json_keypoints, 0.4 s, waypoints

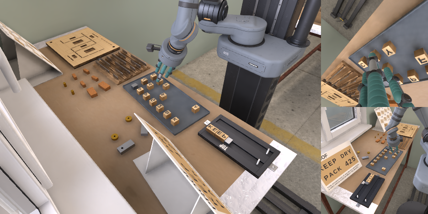R 380 -198 866, -4 -47 -88, 7 88 -47, 42. Base. Camera 948 442 1474, -48 -55 -69, -74 68 -3
{"arm": {"points": [384.8, -141.8, 972.2, 378.2, -225.4, 881.0, 382.5, -171.1, 851.8]}, "base": [0.0, 0.0, 0.000]}

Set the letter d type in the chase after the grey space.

{"arm": {"points": [381.0, -164.4, 962.2, 374.6, -248.7, 871.6, 379.2, -194.5, 842.0]}, "base": [0.0, 0.1, 0.000]}
